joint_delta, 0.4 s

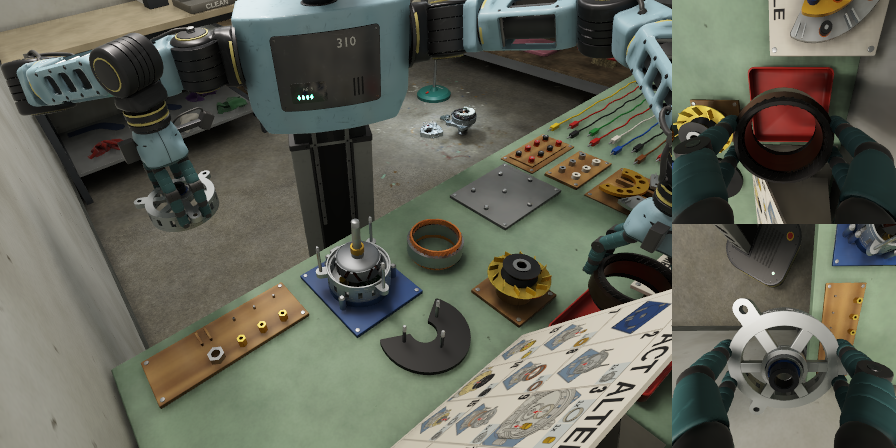R joints 88 85 -68 139 -75 103 -153, 313 -277 201, 0 0 -100, 87 49 0, 101, tips 19 -58 132, 19 59 132, -19 59 132, -19 -59 132. L joints 108 49 -117 69 -74 82 46, 564 366 130, -1 -1 -100, 87 50 -1, 91, tips 19 53 132, 19 -54 132, -19 -55 132, -19 54 132. Torso joints 699. Base. Camera 917 -51 611, -76 3 -65, 11 99 -9

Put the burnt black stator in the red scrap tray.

R501502501501502501499485t499529502i501452499m501453499r501545499 L417477488456491415481485t499465498i503554492m503555492r503447493 B500500500
